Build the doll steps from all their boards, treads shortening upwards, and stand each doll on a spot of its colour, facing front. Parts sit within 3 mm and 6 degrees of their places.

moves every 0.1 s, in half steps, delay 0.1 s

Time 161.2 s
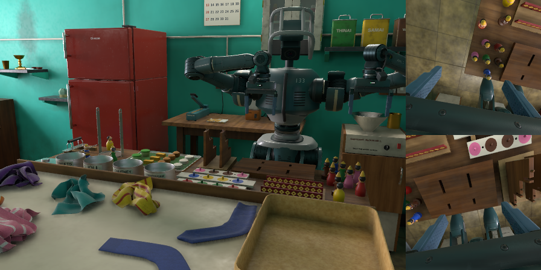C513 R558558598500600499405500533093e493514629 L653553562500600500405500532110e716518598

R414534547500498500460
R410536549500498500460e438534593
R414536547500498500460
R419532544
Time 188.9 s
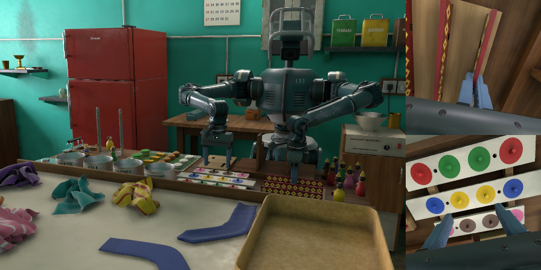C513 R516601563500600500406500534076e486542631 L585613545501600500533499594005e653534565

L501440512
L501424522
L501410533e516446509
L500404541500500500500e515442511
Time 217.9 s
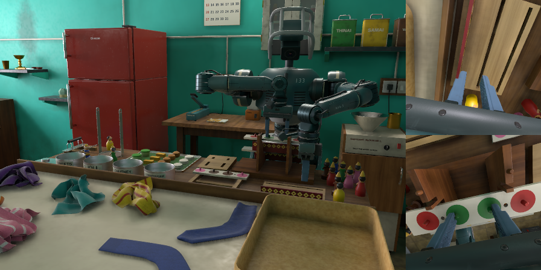C513 R577581594500600499406500534065e505528615 L588601523500600500533500594026e649533565

R500510498
R500510500
R500510500
R500510502
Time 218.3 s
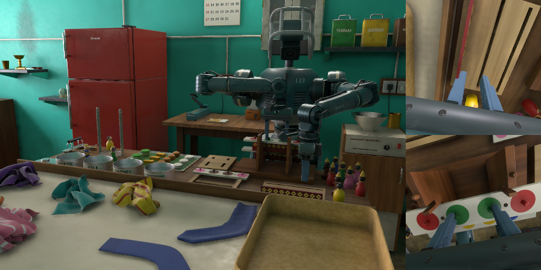C513 R577583594500600499406500534065e505529615 L588601523500600500533500594026e649533565

R500512500
hold
hold
R500502500500498500510
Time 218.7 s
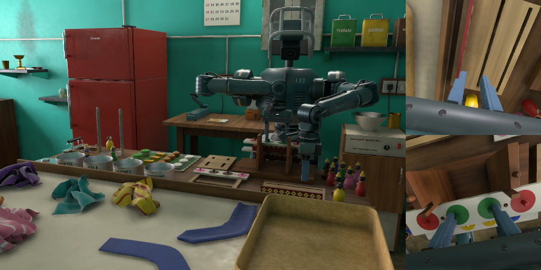C513 R577585594500600499406500534065e505530615 L588601523500600500533500594026e649533565

R500502500500500500509
R500502500500500500500
hold
hold
hold
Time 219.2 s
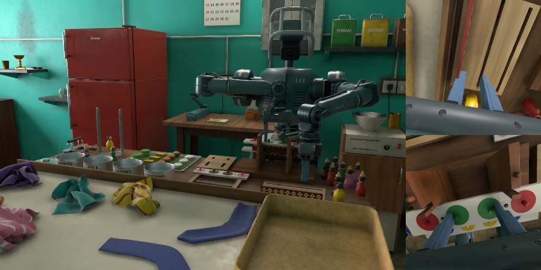C513 R577585594500600499406500533074e505531615 L588601523500600500533500594026e649533565

R498484500 L485506495
R496466501 L467514490
R486446503 L450524486
R475436507 L445532481500500498500
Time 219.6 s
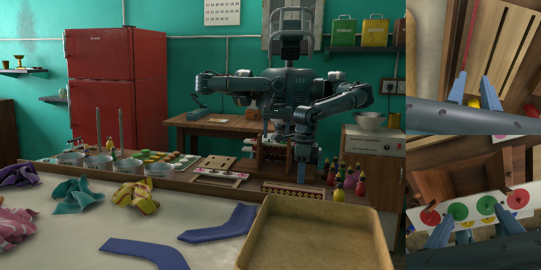C513 R576580594500600499406500533074e505529615 L583603522500600500533500594026e645535565

R450448515 L461542488
R427464523 L481548496
R412480529 L495542497
R404492530 L500530498
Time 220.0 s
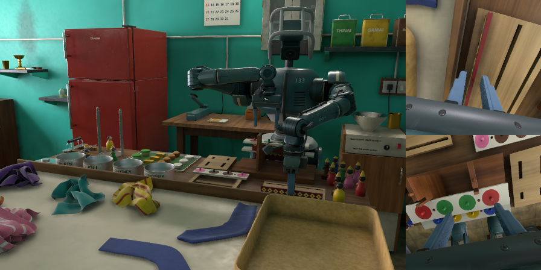C513 R564570598500600499406500533074e496524623 L576612519501600500533499594026e631542568

R402498531 L500514500
R400498531e434512594
R400498531e446510595 L500500500
R402498531e455512597 L500500498500500500474e495492503
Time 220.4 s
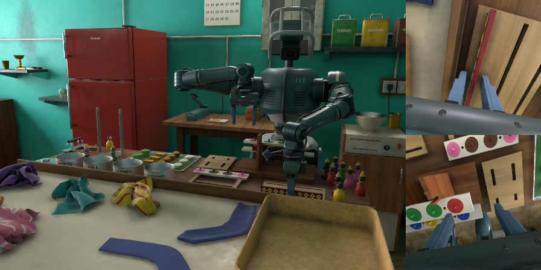C513 R542569605500600499406500533074e480527641 L576615519501600500533500594026e630545569

R402498531 Le494492501
R404498530 L500498500
R408498529
R416498526
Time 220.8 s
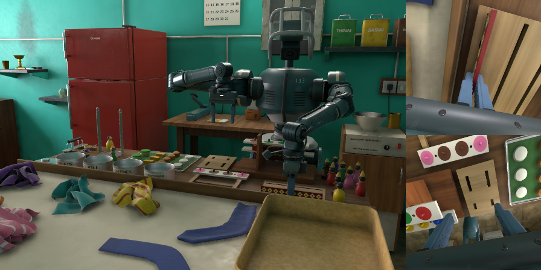C513 R520569612500600499406500533074e471531663 L576615519501600500533500594005e630544569

R435500520
R460500513
R481500506500500500500
R494500501
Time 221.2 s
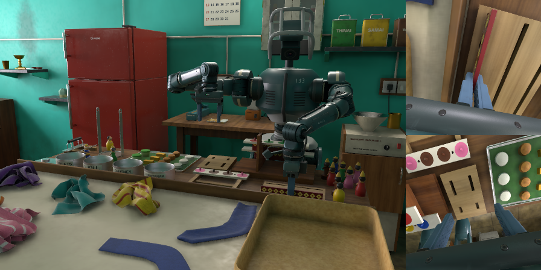C513 R508568615500600499406500533074e469533676 L576615519501600500533500594005e630544569

hold
hold
hold
L500486500
L498470502
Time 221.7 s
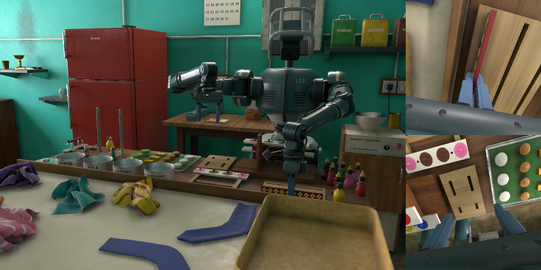C513 R508568615500600499406500533074e469533677 L576615519501600500533500594005e630544569

L500452508
L500438518
L502424536
L502420559
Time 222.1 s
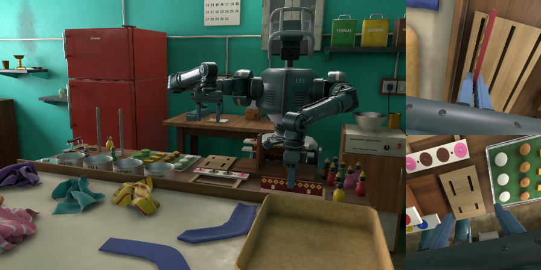C513 R508568615500600499406500533074e469533677 L576605521501600499533500594005e634538568

L501424575e550440496
L500432588e545442501
L501436594e538448504
L501438594e530456506
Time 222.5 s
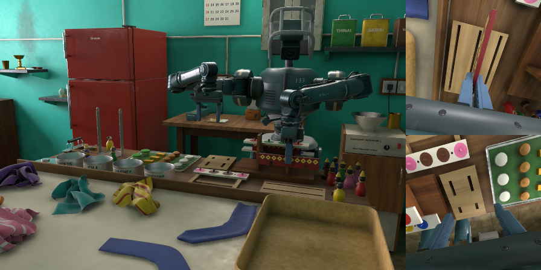C513 R508568615500600499406500533074e469533677 L576589536501600499533501594005e644525566

L501436594e524456509
L500438596e521454512
L500438596e513456514
L501440594e507458515
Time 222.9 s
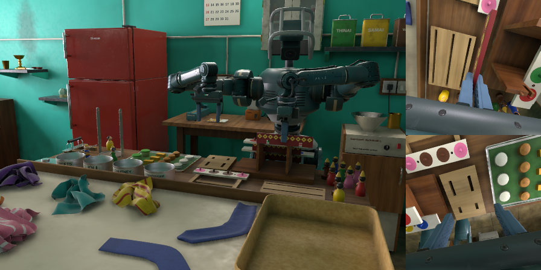C513 R508568615500600499406500533074e469533677 L576575557501600499533501594005e650515568

L501448592
L500460586
L500490567
L498518549
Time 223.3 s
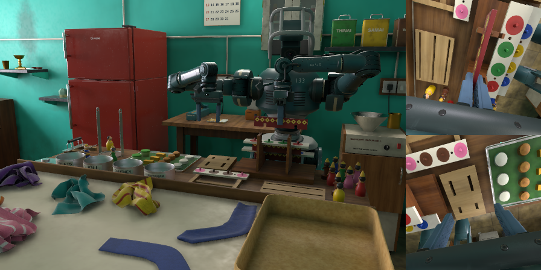C513 R508568615500600499406500533074e469533677 L576563577501600499533500594005e651507571

L498536529
L499538513e497508496
L501524504500500502500
hold
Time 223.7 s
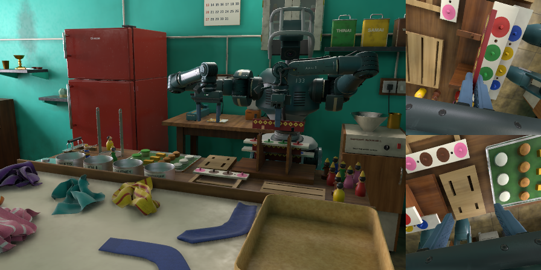C513 R508568615500600499406500533074e469533677 L576570584501600500533500594005e649508571

hold
hold
L496500501
L492502502
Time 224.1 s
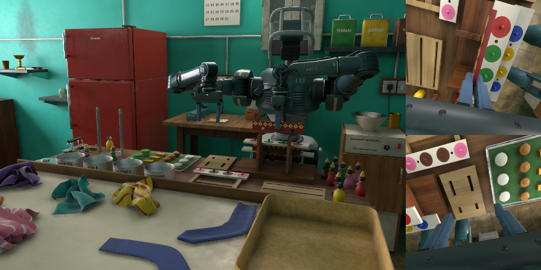C513 R508568615500600499406500533074e469533677 L576570584500600500533500594005e650508571

L490504502500500498500
L492506502
L495508503
L498508500
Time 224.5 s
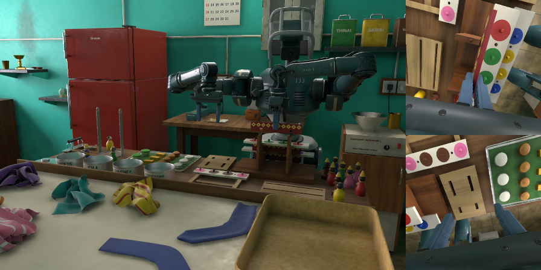C513 R508568615500600499406500533074e469533677 L574571585501600500533500594005e647508571

L500510500
L500512500
L500512500
L500510500
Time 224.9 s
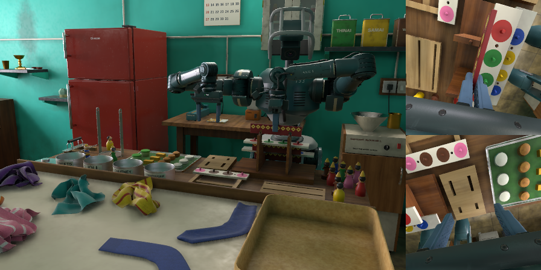C513 R508568615500600499406500533074e469533677 L574574585501600500533500594005e647509571

L500510500
L500512500
L500512500
L500510500
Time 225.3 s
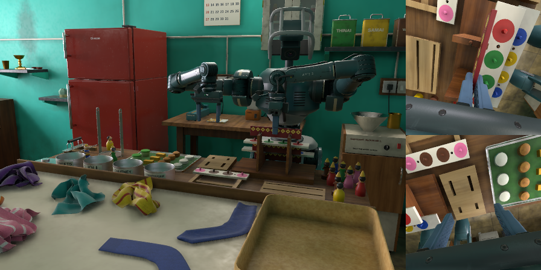C513 R508568615500600499406500533074e469533677 L574576585501600500533500594005e647510570

L500510500
L500512500
L500512500
L500510500
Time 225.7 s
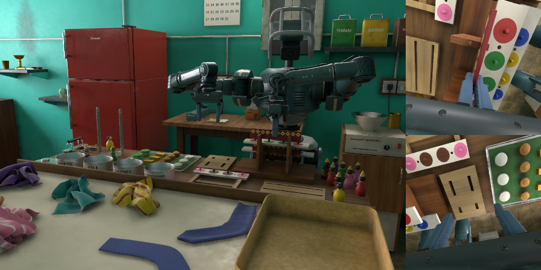C513 R508568615500600499406500533074e469533677 L574579585501600500533500594005e646512570

L500510500
L500512500
L500512500
L500512500
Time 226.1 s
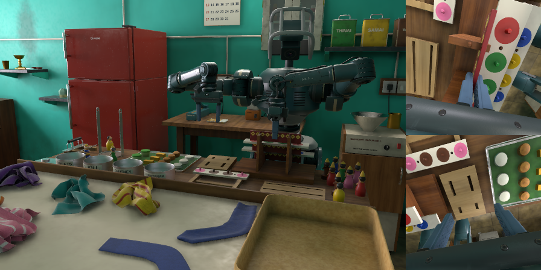C513 R508568615500600499406500533074e469533677 L574581585501600500533500594005e646513569

L500510500
L500508500
hold
L500504500
hold
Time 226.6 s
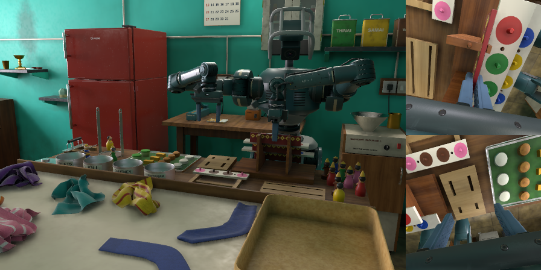C513 R508568615500600499406500533074e469533677 L574583585501600500533500594005e646514569

L500500500
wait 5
L500500500500500500515
hold
hold
hold
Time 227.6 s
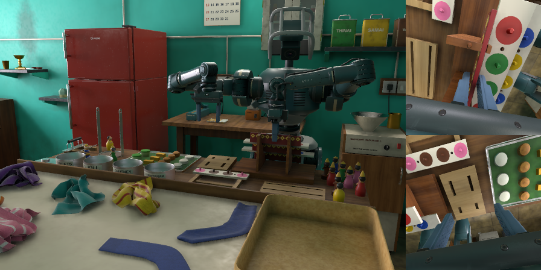C513 R508568615500600499406500533074e469533677 L574583585501600500533500594019e646514569

hold
hold
R504510489500500500503 L501486496500498500524
R509522476 L505468493500494500500
R515538456 L509448484500488500500
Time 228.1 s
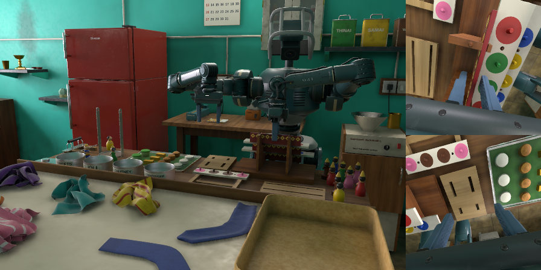C513 R508570614500600499406500533077e469534676 L574581584501600500532500595029e646514569

R521552443 L517438474500482500500
R525562433 L530450457500470500500
R528566427 L541470440500458500500e548486504
R527566425 L548494427500450500500e551496501
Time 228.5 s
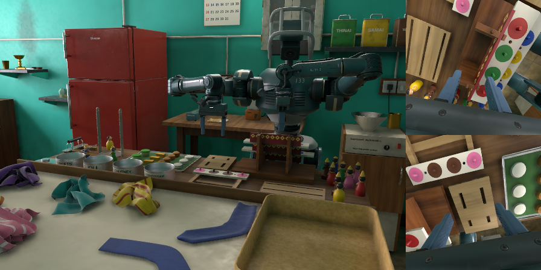C513 R513582601500600499406500533077e471536664 L579570577501600500513500599044e652509570

R526566427 L551512420500444500500e551510498
R524562430 L552526418500444500500e549516498
R523556436 L553534419500444500500e542518497
R518544451 L551540422500446500500e536520497
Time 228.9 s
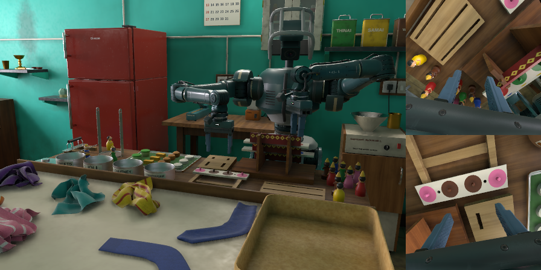C513 R519596585500600500406500533077e476541648 L591573559501600500472500596044e663510570

R512528469498502500500 L550542424500448500500
R505514485 L550544424498446500500
L548544425498448500500
L550544424498448500500
